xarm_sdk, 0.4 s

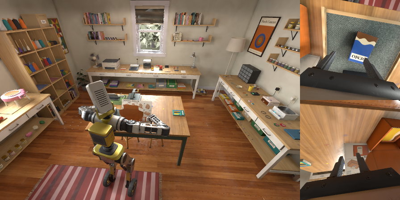R 445 -267 150, 53 31 -79, -51 86 0, 38. L 399 268 68, 0 0 -100, -16 99 0, 86. Base. Camera -634 -618 1234, 79 25 -56, 31 -95 0
right.set_servo_cartesian([444.7, -267.5, 149.9, -180.0, 37.9, -149.3])
right.set_gripper_position(293)
left.set_servo_cartesian([399.0, 267.9, 67.6, 180.0, 0.0, -170.7])
left.set_gripper_position(662)
base.move(0.0, 0.0, 0.0)

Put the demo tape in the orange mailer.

right.set_servo_cartesian([444.8, -267.9, 149.7, -180.0, 37.9, -149.4])
left.set_servo_cartesian([388.0, 279.8, 64.5, 180.0, 0.0, -172.2])
base.move(-0.1, -0.1, 0.0)
